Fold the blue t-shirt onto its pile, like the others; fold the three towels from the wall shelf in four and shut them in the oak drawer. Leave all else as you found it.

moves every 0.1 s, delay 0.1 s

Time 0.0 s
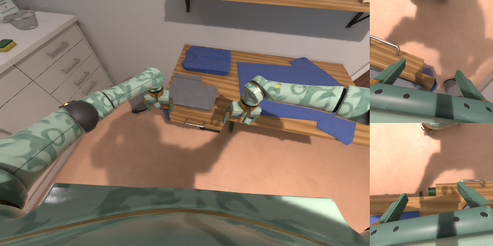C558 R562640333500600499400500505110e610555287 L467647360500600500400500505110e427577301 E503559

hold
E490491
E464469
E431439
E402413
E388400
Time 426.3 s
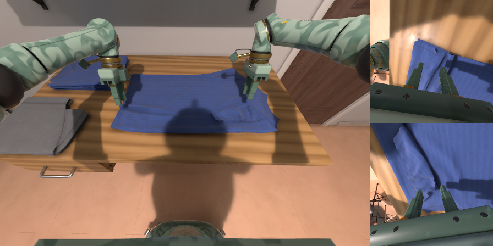C554 R565596352500595470500530595038e585528301 L437595345500592461500539592037e410540299 E500554

hold
hold
L497508492507501500500
L494516484515500500500
L491518481518500500500
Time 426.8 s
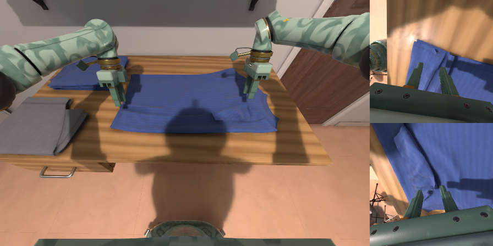C554 R565596352500595470500530595038e586527300 L436598343499595468500532595037e406540298 E500554

L491517482517500500500
L493517483517500499500
L493516484516500499500
L495509489510500500500
L499503495
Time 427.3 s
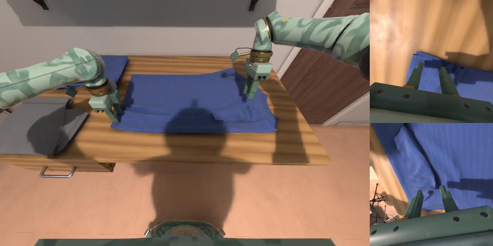C554 R565596352500595470500530595038e586527300 L432607334500600499500501600037e385547282 E500554

hold
hold
hold
hold
L500504500e500499500
L500508500e500501500
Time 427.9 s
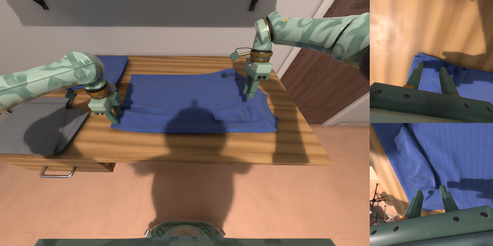C554 R565596352500595470500530595038e586527300 L432607334500600500500500600037e384547281 E500554

L500510499e500503500
L500509499
L500505500
L500502499
hold
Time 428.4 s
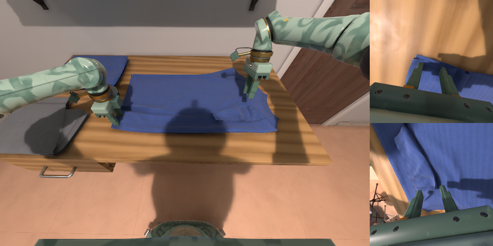C554 R565596352500596470500530596038e586527300 L432611334500600500500500600037e384548281 E500554

hold
L500502495
L501502490
L501502487
L500502487
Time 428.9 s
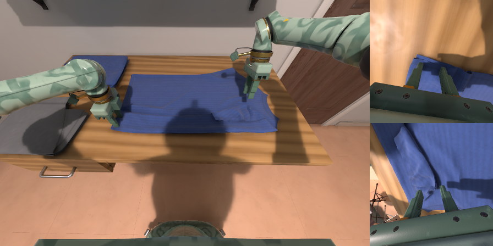C554 R565596351500595470500530595038e586527300 L432611331500600500500500600037e383548280 E500554

R500499500 L500502487
L500502488
L500502492
L500502496
hold
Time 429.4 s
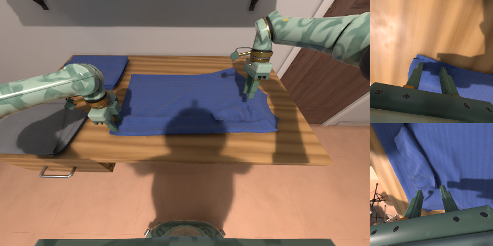C554 R565596352500595470500530595038e586527300 L432611327500600500500500600037e381547277 E500554

hold
L500502498
L500494500
L500479503
L500467505
L500462506
L500470505
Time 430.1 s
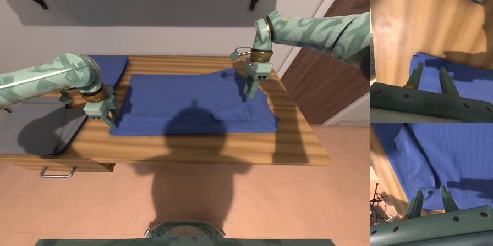C554 R565596352500595470500530595038e586527300 L432603328500600500500500600037e381544278 E500554

L500486502
L500497500
hold
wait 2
B502500500
B504500500
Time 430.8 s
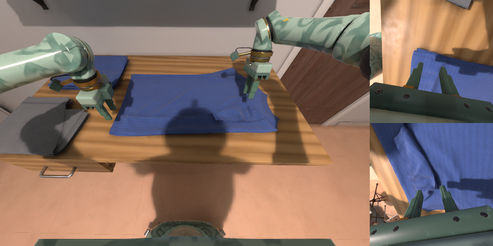C554 R565596352500595470500530595038e586527300 L432595329500600500500500600037e381540279 E500554

B506500500
B508500500
B511500500
B512500500
B514500500
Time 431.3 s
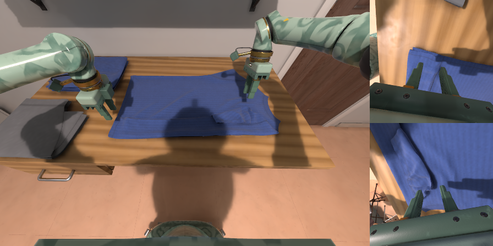C554 R565595352500596470500530596038e586527301 L432595329500600500500500600037e381540279 E500554

B515500500
B516500500
B517500500
B519500500
B519500500
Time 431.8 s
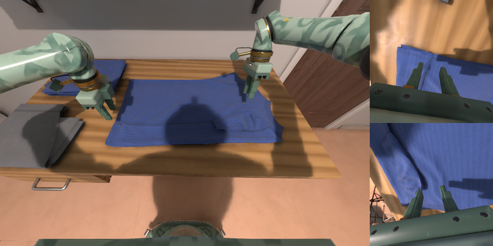C554 R565596352500595470500530595038e586527300 L432595329500600500500500600037e381540279 E500554

B519500500
B519500500
B520500500
B520500500
B519500500
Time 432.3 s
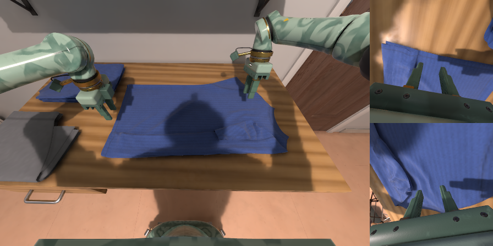C554 R565596352500595470500530595038e586527300 L432595329500600500500500600037e381540279 E500554

B517500500
B516500500
B516500500
B515500500
B513500500
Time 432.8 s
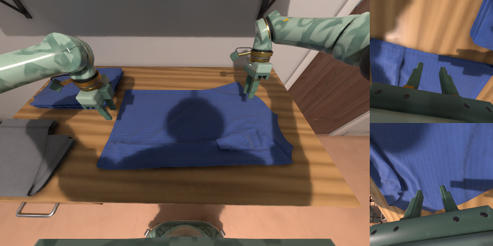C554 R565596352500595470500530595038e586527300 L432595329500600500500500600037e381540279 E500554

B511500500
B509500500
B507500500
B505500499
B503500499
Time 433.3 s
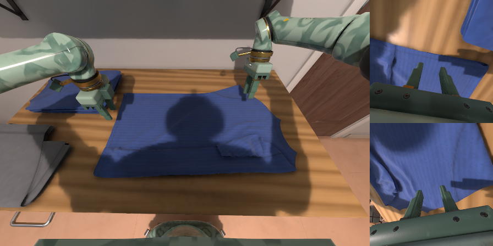C554 R565596351500595470500530595038e586527300 L432595329500600499500501600037e381540279 E500554

hold
hold
R500501508504505503500 L501501511
R501503518507511506500 L502504523
R502505522508513508500 L503505528
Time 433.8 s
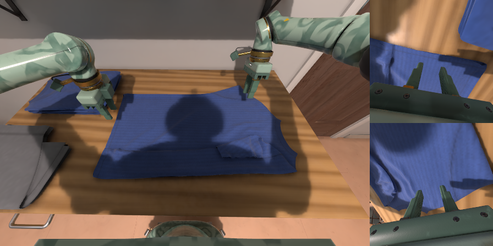C554 R565596353498596473502527596038e587527300 L433596331500600500500500600037e382540280 E500554

R501505522508513508500 L502504528
R501503522509513507500 L502504528
R501503522509513507500 L502504528
R501504522509513508500 L502504528501500500500
R502504522509513508500 L502504528
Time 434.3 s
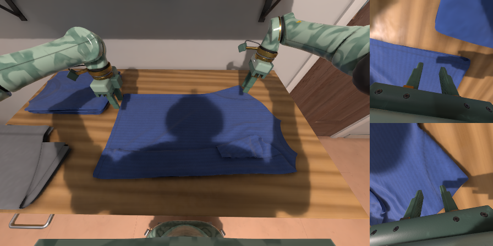C554 R565598365480597490523515596038e588533300 L434598347500600499500501600037e392543289 E500554

R502503523509513507500 L502505528
R502503523508512507500 L502505528
R501503522509512507500 L502504528
R502503522509513507500 L502503528
R503502522509513508500 L502503528502500500500
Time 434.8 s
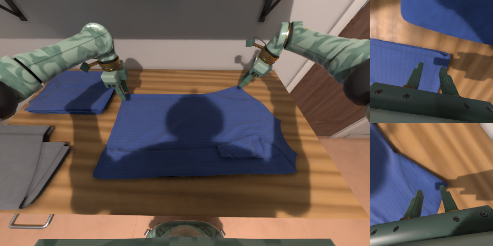C554 R566601378467594512545505589038e590539299 L435601362500600499500501600037e405545297 E500554

R502502521508512507500 L502504527
R501501513505507504500 L501502517
hold
R500498500501500500500
hold
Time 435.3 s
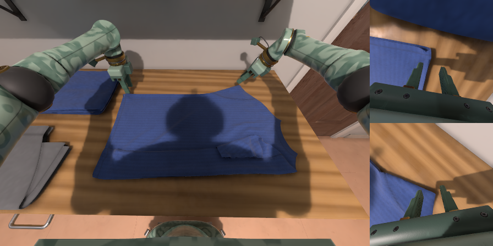C554 R567602386461588527558500581038e590543299 L436603372500600500500500600037e419545302 E500554

R500501498 L500502499
R501510492 L500512493
R502518487 L500519488
R502513490 L500514490
R501504496 L500505496
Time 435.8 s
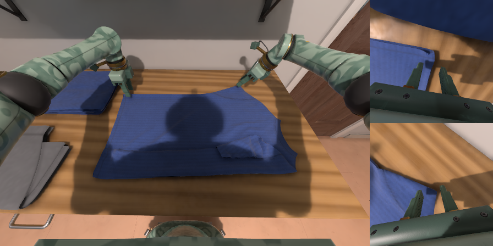C554 R567606383461588528558500581038e594544297 L436608370500600500500500600037e415548300 E500554

hold
hold
R500503499 L500502500
R500507499 L500505500
R500509500 L500507499
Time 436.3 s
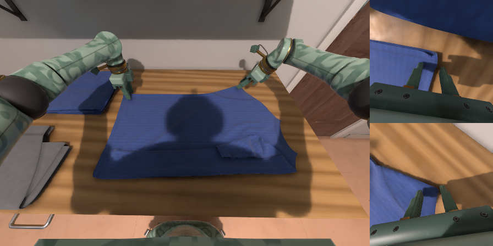C554 R567608382461588528558500581038e596545296 L436610369500600500500500600037e414549300 E500554

R500508500 L500506499
R500505499 L500503499
hold
L500503500500500500503
L500503499500500500503
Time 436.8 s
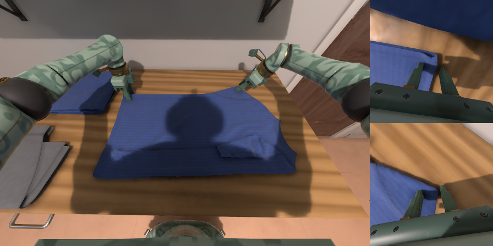C554 R567611383461588528558500581038e594547297 L436611369500600500500500600036e415550300 E500554

hold
hold
hold
R499500499500500500494 L500502498500500500493
R499501498500500500488 L500502497500500500486
R498501497 L500502497
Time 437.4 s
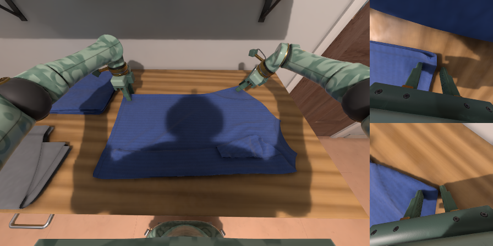C554 R567611382461588528558500581036e595547297 L436611369500600500500500600035e415550300 E500554

R499501498500500500490 L500502497500500500492
R499501498500500500490 L500502496
R499501498500500500495 L500502496500500500494
R498501497 L500502496
R498501498500500499496 L500502497500500500496
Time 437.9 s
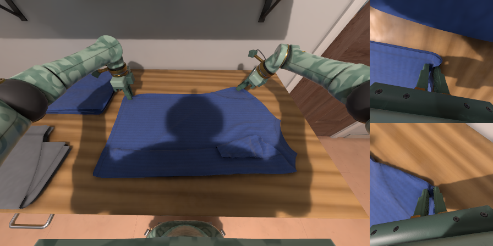C554 R567611381461588528558501581012e596547296 L436611368500600500500500600012e412551299 E500554

R498501498 L499502497
R499501498500500500495 L499503497500500500495
R498501497 L500502496
L500502496
R499501498
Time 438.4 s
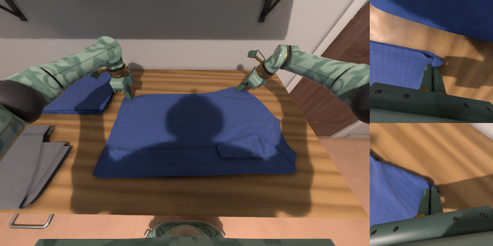C554 R566611380461588528558500581003e598546295 L436611366500600501500499600002e410551298 E500554

R499499499 L499501498
R499491499 L499493497
R499482499 L500486497
R499484499 L500488498
R500493499
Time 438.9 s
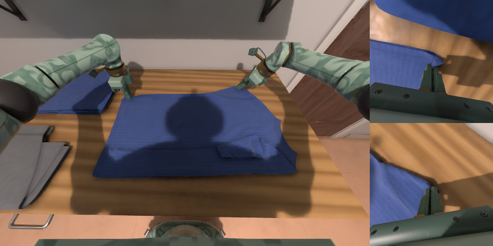C554 R565608379461588528558500581003e600544294 L436609365500600500500500600002e409549298 E500554

L500499500
hold
hold
hold
hold
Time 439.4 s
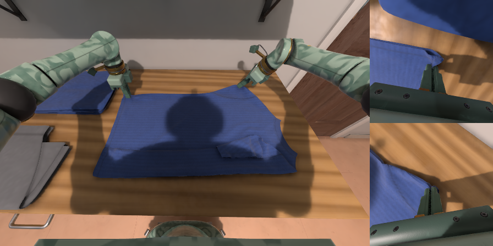C554 R565606379461588528558500581003e600543294 L436607365500600500500500600002e409549298 E500554

R500492493502498497500 L500495495502500500500e491494497
R501484487504495495500 L500490491504500500500
R501480483505493494500 L499487488505500500500
R501482483504493494500 L500489489505500500500
R500482484504493494500 L500489490504500500500
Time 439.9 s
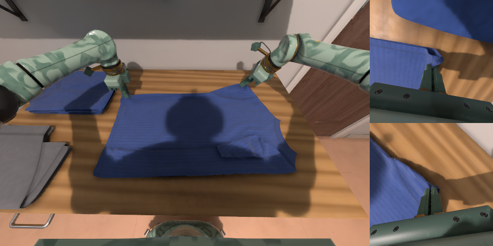C554 R566600374466589530552491585003e606539291 L436604362500600507500493600002e402547295 E500554

R501482484504494494500 L500488490504500500500
R501482484504494494500 L500488489505500500500
R501483484504493493500 L500489489505500500500
R500487483504493493500 L500492488505500499500
R500492481504494493500 L500495487506500499500
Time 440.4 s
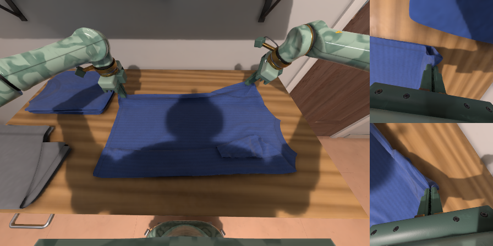C554 R566591366473590534539479589003e614532284 L436598356500599516500484599002e394544290 E500554

R500495479504494493500 L500496486506500500500
R500494478504493493500 L500496486506500500500
R500495478504493492500 L500496485506500500500
R500495479504494492500e508490489 L500496485507501500500
R500494480504494493500 L500496486507501500500
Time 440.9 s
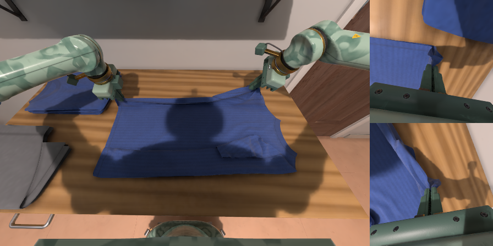C554 R566588355481590538524467591003e620528277 L436596349500596528500472596002e386544283 E500554

R500495479504494493500 L500497486506500500500
R500503479503495493500 L500501486505500500500
R500511479503496494500 L499507485504500500500
R499515479503496494500 L500510485504500500500
R500515478503497494500 L500510485504500500500
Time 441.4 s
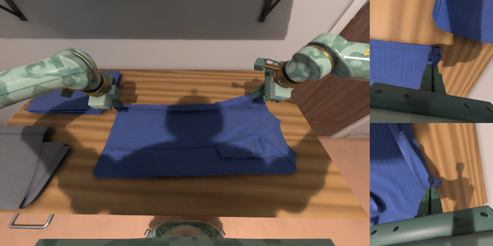C554 R566590343488589543511458590003e624526271 L435597341500593537500463593002e379545276 E500554

R500515478503497495500 L500510485504500500500
R500515478503497495500 L500509485505500500500
R500515478502496494500 L500509485505500500500
R500515479502497494500 L500509485504500500500
R500515479503497494500 L500510485504500500500
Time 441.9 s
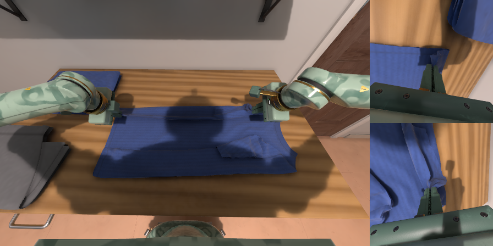C554 R566598332495588547501453588003e627529268 L436602333500589545500455589002e375548270 E500554

R500515478503496494500 L500510485504500500500
R500514478503496495500e502504497 L499510485504500500500
R500513480503497495500e501504499 L500509486504500500500
R500508488e499503501 L500505491503500500500
hold
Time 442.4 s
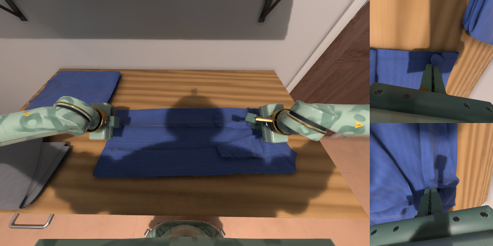C554 R566606321500585552490448585003e628532266 L436608326500586552500448586002e372551264 E500554

hold
hold
R500499499
hold
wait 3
R500503495 L500502495
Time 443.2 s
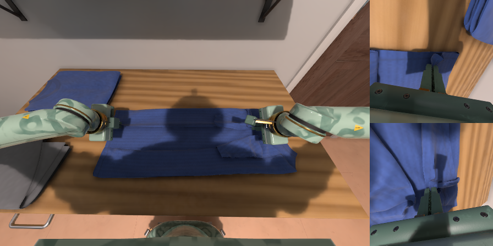C554 R566606320500585552491448585003e628532266 L435608326500585552500448585002e372551264 E500554

R500507491501500500511 L500505491500500500511
R500505491 L500504492
R500502494500500500508 L500501495500500500516
R500500496 L500500496
R500500497500500500507 L499502496500500500508
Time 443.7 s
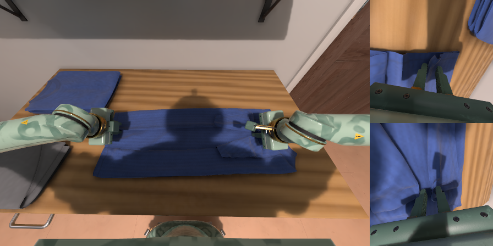C554 R566608317500585552491448585021e629533266 L435609323500585552501448585020e371552262 E500554

R500499497e498494502 L499502496
R500500497e497489504 L500503496
L500503497
R500498499499500500504 L500502497498500500504
R501489497496502500500 L499493495496500500500
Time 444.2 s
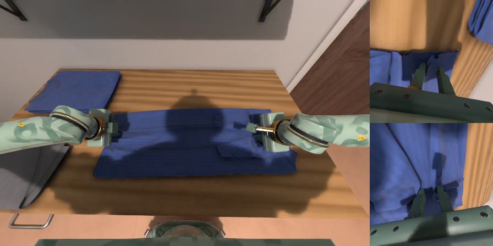C554 R566608316500585552491448585031e628531266 L435608322500585553501447585029e371551262 E500554

R502480496493503501503e505494491 L498484493494500500505
R503476495492504502500e505495489 L498477493494500500500
R504476494491504502504 L499475493494500500504
R503476495491504502500 L498475493493500500500
R504477495491505502500 L497477493493501500500
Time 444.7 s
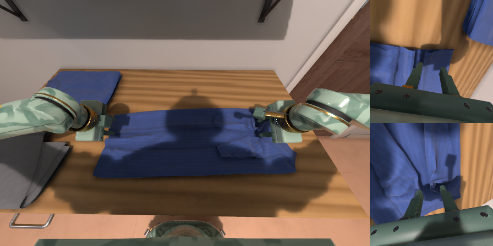C554 R567598314500592540497460591038e630528262 L435599318500590544500456590038e370547262 E500554

R512481497493509504500 L493481494494507502500
R521486500495513506500 L489485495495513504500
R525488502495515506500 L487486496496515505500
R525489503495516506500 L486487497496516505500
R525489503496516506500 L485488497496516505500
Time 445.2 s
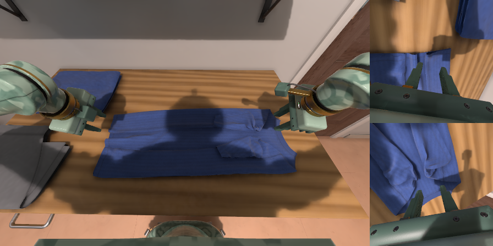C554 R576589313499596529520472594038e633526254 L429589315502594534520466592038e368541258 E500554

R525488502496516506500 L486488496496516505500
R525488502496516506500 L486487496496516505500
R524488502496516506500 L486487496496516505500
R524488502495516506500 L485488496496516505500
R525488502495516506500 L485487496496516505500
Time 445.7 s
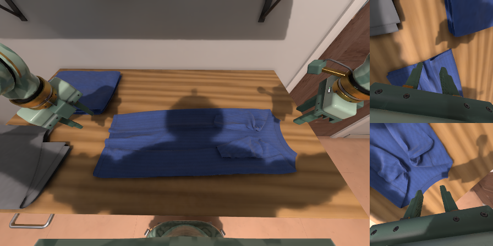C554 R590582315495597522551483585038e636529245 L422583313502597526550477583038e366538253 E500554

R525489503496516506500 L486487496496516505500
R523490502496515506500 L487488496496515505500
R514493501497509504500 L492493497498509503500
hold
L499500500
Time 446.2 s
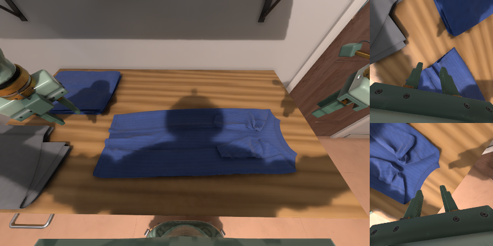C554 R601578316490598517570495571038e637531242 L415577312500598520570485570038e365536250 E500554

hold
L501501501499499500500
L505509505498493500500
L509518511497486499500
L511522514496483498500
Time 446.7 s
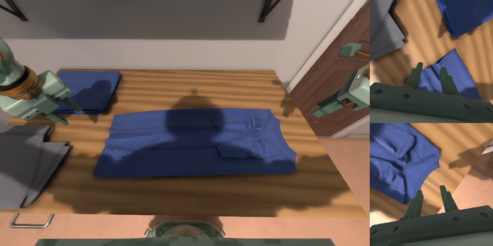C554 R600578316490598517570495571038e637531242 L417580314499598518565487575038e366537253 E500554

L512521514496483498500e510503523
L512521513496483499500
L512521513496483499500
L512522514496484498500
L512522514496484498500
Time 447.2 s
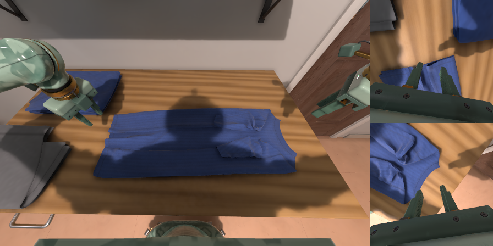C554 R600578316490598517570495571038e637531242 L423593321498600509537492593038e371540265 E500554

L511521513497483499500
L512520513497483499500
L512521513496484498500
L511520513497485498500
L506512508498490499500
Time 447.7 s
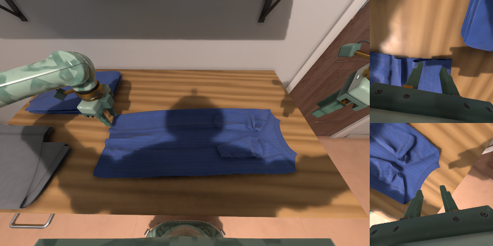C554 R600578316490598517570495571038e637531242 L430605329500600501506499600038e379545276 E500554

hold
hold
hold
L500504500
L501509499
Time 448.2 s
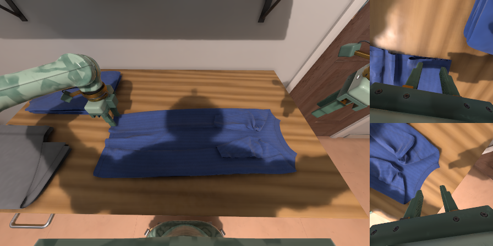C554 R600578316490598517570495571038e637531242 L431607331500600500500500600038e381546278 E500554

L500510499
L500509499
L500506500
hold
hold
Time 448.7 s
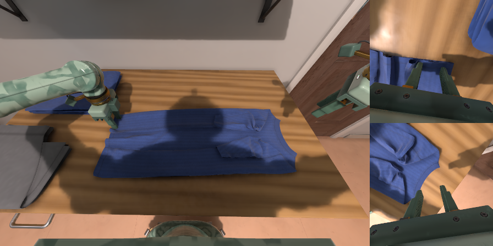C554 R600578316490598517570495571038e637531242 L431611331500600500500500600038e382548279 E500554

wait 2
L500501502
L500501505
L500501507
L501501508
L501501508
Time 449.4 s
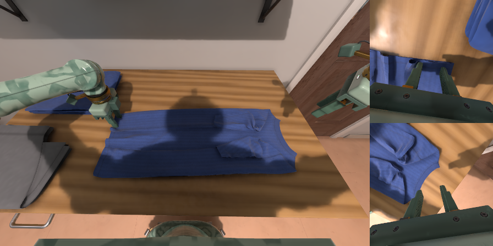C554 R600578316490598517570495571038e637531242 L431611332500600500500500600038e383548280 E500554

L500501508
L500501508
hold
hold
hold
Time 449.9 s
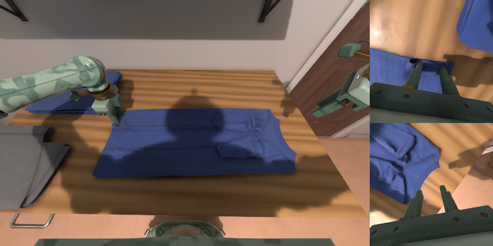C554 R600578316490598517570495571038e637531242 L431611336500600499500501600038e385549282 E500554

hold
L500501500
L501496500500503500500
L502489500500510500500
L503483500501514500503
L503480499501515500500
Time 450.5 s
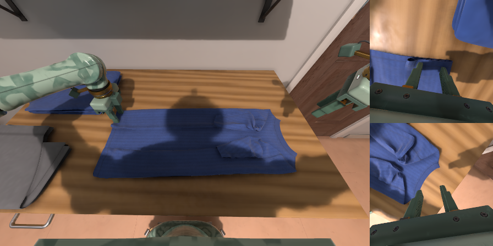C554 R600578316490598517570495571038e637531242 L432608336500600500510500600038e385548282 E500554

L503480498500515500500
L504481499500515500500
L504481499500515500503
L504481499500515500500
L503480499500515500500
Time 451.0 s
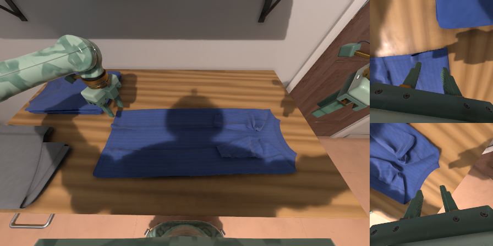C554 R600578316490598517570495571038e637531242 L434597336500600500537500593044e385544282 E500554

L503481499500515500500
L503485499500511500500
L502493499499505500500
L500498500
hold
